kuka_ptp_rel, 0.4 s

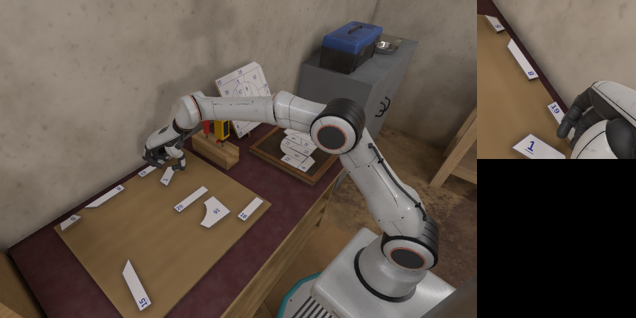R joints -17 38 70 3 46 -39, 775 279 45, -2 -2 -100, 82 57 -3, 21, tips 24 36 155, 24 96 157, 9 61 106, -14 57 94, -30 55 85. Torso joints 408. Base. Camera 80 575 744, 54 -50 -67, -68 -74 1

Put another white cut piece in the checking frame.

PTP_REL {A1 0.41, A2 1.52, A3 -0.06, A4 3.20, A5 -0.73, A6 -4.12}
